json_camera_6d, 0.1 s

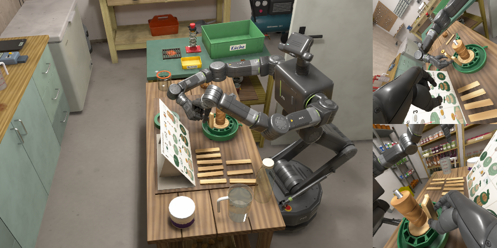R 110 -45 1803, 83 37 42, 9 65 -75, 9, tips 15 30 124, 16 63 125, 7 45 63, -10 43 56, -22 42 51. L 77 -30 1551, -9 77 63, 24 63 -74, 16, tips 15 -25 124, 15 -69 125, 7 -43 74, -10 -40 66, -22 -39 60. Base. Camera 1286, -4 -75 -66
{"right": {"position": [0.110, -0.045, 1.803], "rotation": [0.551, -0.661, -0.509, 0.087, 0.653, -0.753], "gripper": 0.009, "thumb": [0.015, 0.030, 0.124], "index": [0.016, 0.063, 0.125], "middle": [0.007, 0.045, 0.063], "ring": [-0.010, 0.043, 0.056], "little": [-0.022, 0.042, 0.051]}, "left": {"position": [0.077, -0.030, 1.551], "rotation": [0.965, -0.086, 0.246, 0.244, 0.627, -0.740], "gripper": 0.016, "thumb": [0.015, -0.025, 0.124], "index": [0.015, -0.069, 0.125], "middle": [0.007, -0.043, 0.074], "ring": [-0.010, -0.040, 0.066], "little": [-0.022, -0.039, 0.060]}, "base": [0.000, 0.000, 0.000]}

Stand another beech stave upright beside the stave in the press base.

{"right": {"position": [0.111, -0.042, 1.804], "rotation": [0.560, -0.658, -0.502, 0.087, 0.650, -0.755], "gripper": 0.000, "thumb": [0.016, 0.043, 0.120], "index": [0.018, 0.048, 0.120], "middle": [0.007, 0.045, 0.063], "ring": [-0.010, 0.043, 0.056], "little": [-0.021, 0.042, 0.051]}, "left": {"position": [0.077, -0.030, 1.551], "rotation": [0.965, -0.086, 0.247, 0.244, 0.628, -0.739], "gripper": 0.016, "thumb": [0.015, -0.025, 0.124], "index": [0.015, -0.068, 0.125], "middle": [0.007, -0.043, 0.074], "ring": [-0.010, -0.041, 0.066], "little": [-0.021, -0.039, 0.060]}, "base": [0.000, 0.000, 0.000]}
